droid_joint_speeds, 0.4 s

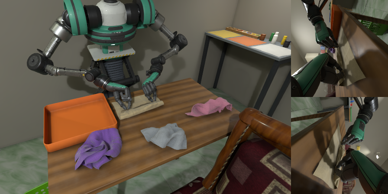R joints 19 49 -35 121 39 -33 -48, 502 -105 22, 72 0 -69, 12 99 12, 0, tips 16 40 123, 16 56 125, 6 44 66, -10 41 59, -22 40 54. L joints 37 47 -58 119 20 -34 -22, 502 42 22, 71 0 -71, -14 98 -13, 0, tips 16 -40 123, 17 -55 125, 7 -45 63, -10 -43 56, -22 -42 51. Torso joints 199. Base. Camera 1140 -333 541, -73 38 -56, 46 89 1

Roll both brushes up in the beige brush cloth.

[-0.04, 0.01, 0.02, 0.04, -0.03, 0.00, 0.02, 0.92, 0.000, -0.016, 0.004, -0.002, 0.015, 0.003, 0.000, 0.002, 0.010, 0.000, 0.001, 0.009, 0.001, -0.004, 0.008, -0.03, 0.02, 0.02, 0.04, -0.03, 0.00, 0.02, 0.94, -0.002, 0.036, 0.007, -0.006, -0.038, 0.007, 0.000, 0.003, 0.023, 0.001, 0.006, 0.021, 0.001, 0.006, 0.020, 0.000, 0.000, 0.000, 0.000]
